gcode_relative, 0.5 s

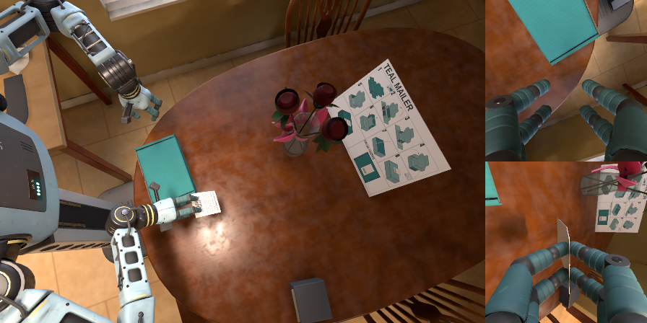R 412 -171 967, 79 -4 -62, 61 -4 79, 0, tips 18 -3 129, 19 8 130, -19 8 129, -19 -3 129. L 370 160 1020, 0 1 -100, -86 51 0, 36, tips 19 26 131, 19 -26 131, -19 -27 131, -19 26 132. Base. Camera 505 -310 1825, 11 24 -96, 93 -37 1

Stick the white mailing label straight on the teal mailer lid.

T1 G91 G1 X-67.6 Y110.6 Z-20.5 A-0.2 B-2.0 C2.2 S0.0
T2 G91 G1 X3.7 Y-30.4 Z-41.6 A-1.0 B0.0 C35.4 S36.6
